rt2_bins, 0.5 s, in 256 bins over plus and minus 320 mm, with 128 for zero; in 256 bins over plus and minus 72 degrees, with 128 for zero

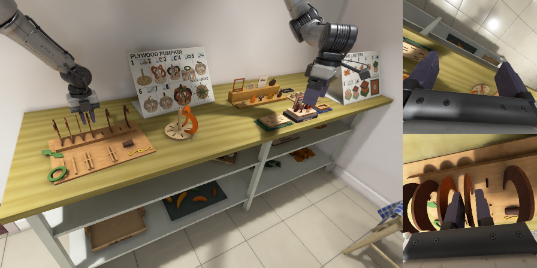R -167 -371 96, -1 -1 -100, 16 99 -1, 21. L 413 164 280, 5 -4 -100, 12 -99 4, 94. Base. Camera 612 -541 555, -57 58 -59, 67 74 7

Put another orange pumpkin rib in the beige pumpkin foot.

0 128 128 129 128 128 128 255 128 128 128 128 128 128 0 128 128 128
